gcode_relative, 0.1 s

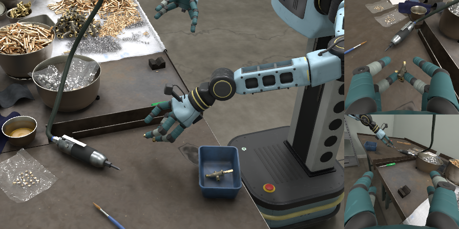R 458 -129 151, 60 75 -27, 80 -57 21, 112, tips 19 -66 131, 19 66 131, -19 66 131, -19 -66 131. L 672 349 92, 75 -18 -64, -23 -97 0, 44, tips 19 31 131, 19 -30 131, -19 -14 128, -19 12 127. Camera 939 1305 919, -25 -75 -61, -95 30 1

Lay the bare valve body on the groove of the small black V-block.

T2 G91 G1 X-8.5 Y-22.0 Z3.7 A-0.1 B-0.2 C-4.2 S43.3
